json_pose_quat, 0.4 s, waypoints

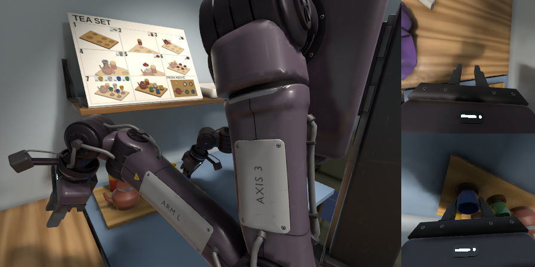R 448 -119 55, 41 8 -91, -20 98 -1, 50. L 414 346 190, 45 24 -86, 87 -34 36, 30. Base. Camera -45 486 502, 55 -78 -31, -81 -59 5
{"right": {"position": [0.448, -0.119, 0.055], "rotation": [0.213, -0.100, 0.972, 0.018], "gripper": 0.050}, "left": {"position": [0.414, 0.346, 0.190], "rotation": [0.040, 0.776, 0.572, 0.263], "gripper": 0.030}, "base": [0.000, 0.000, 0.000]}

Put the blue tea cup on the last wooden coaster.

{"right": {"position": [0.448, -0.120, 0.054], "rotation": [0.214, -0.100, 0.971, 0.021], "gripper": 0.068}, "left": {"rotation": [0.041, 0.774, 0.575, 0.262]}}
